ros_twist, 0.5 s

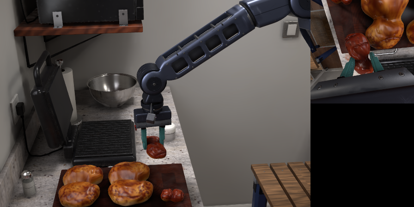R 129 671 145, 0 0 -100, -12 99 0, 43. Camera -1015 737 798, 91 -6 -41, -7 -100 -2

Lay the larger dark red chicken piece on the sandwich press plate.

twist: {linear: {x: 0.183, y: 0.127, z: -0.007}, angular: {x: 0.00, y: -0.01, z: -0.09}}
gripper: {position: 0.042}
